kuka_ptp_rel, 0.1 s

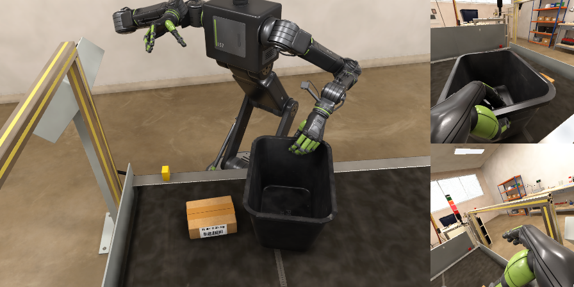R joints 89 40 -61 143 -143 86 -46, 411 -17 494, 44 79 -44, 90 -37 24, 96, tips 15 -12 123, 21 106 124, 4 106 125, -13 107 122, -28 104 102. L joints -49 35 55 129 73 -53 30, 304 432 193, 37 -46 -81, -85 -52 -9, 17, tips 17 -37 123, 19 -68 124, 4 -69 125, -13 -66 123, -28 -62 110. Torso joints 434. Camera 1167 871 1012, -56 -52 -64, -64 76 -6

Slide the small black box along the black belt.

L: GRIP(96.0)
L: SET_thumb({thumb_x 3.2, thumb_y 5.9, thumb_z -4.1})
L: SET_index({index_x 0.3, index_y -5.8, index_z -4.7})
L: SET_middle({middle_x 0.6, middle_y -12.5, middle_z -6.8})
L: SET_ring({ring_x 2.7, ring_y -13.8, ring_z -6.0})
L: SET_little({little_x 0.4, little_y -21.4, little_z -13.5})
